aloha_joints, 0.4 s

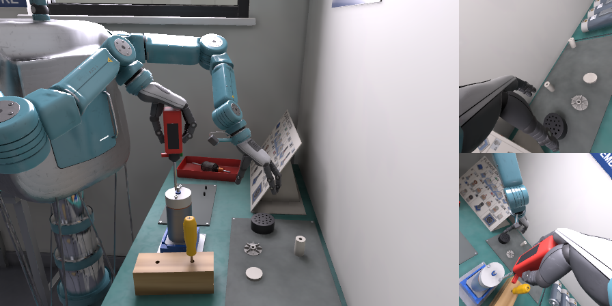R joints 76 16 -71 123 46 -94 61, 385 37 353, 6 1 -100, 83 55 6, 36, tips 15 20 124, 24 70 125, 7 71 125. L joints 93 43 -124 99 38 -45 88, 530 230 167, 1 -1 -100, -100 0 -1, 96, tips 15 12 123, 24 -106 124, 7 -106 126. Torso joints 433. Base. Camera 832 -575 619, -40 83 -38, 90 44 1
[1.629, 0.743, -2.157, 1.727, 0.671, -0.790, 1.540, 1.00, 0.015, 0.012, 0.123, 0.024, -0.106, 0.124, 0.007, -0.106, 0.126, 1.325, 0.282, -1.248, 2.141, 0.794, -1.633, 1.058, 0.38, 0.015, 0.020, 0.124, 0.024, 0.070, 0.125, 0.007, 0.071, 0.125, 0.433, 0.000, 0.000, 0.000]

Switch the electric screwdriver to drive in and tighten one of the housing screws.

[1.625, 0.739, -2.158, 1.711, 0.681, -0.780, 1.530, 1.00, 0.015, 0.012, 0.123, 0.024, -0.105, 0.124, 0.006, -0.106, 0.126, 1.321, 0.280, -1.250, 2.139, 0.792, -1.631, 1.059, 0.22, 0.018, 0.052, 0.114, 0.023, 0.058, 0.123, 0.006, 0.057, 0.121, 0.434, 0.000, 0.000, 0.000]
